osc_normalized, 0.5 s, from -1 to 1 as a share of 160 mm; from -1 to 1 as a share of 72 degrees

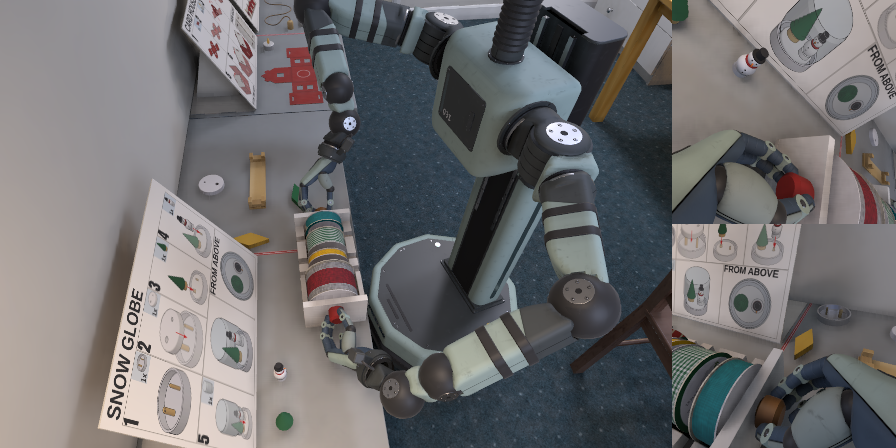R 445 7 67, 2 72 -69, 95 -23 -21, 23, tips 12 22 104, 18 57 105, 4 58 105, -11 53 102. L 507 265 63, -19 -98 4, -64 15 76, 19, tips 16 -24 104, 19 -55 104, 4 -56 104, -9 -37 47. Base. Camera 653 647 839, -23 -59 -77, -93 36 0

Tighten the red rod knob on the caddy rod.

[0.000, 0.000, 0.000, 0.000, 0.000, 0.000, 0.81, 0.000, 0.000, 0.000, 0.000, 0.000, 0.000, 0.000, 0.000, 0.000, 0.000, 0.000, 0.000, 0.000, 0.001, 0.000, -0.023, -0.089, 0.003, 0.89, 0.000, 0.000, 0.000, 0.000, 0.000, 0.000, 0.000, 0.000, 0.000, 0.000, 0.000, 0.000, 0.000, 0.000, 0.000]
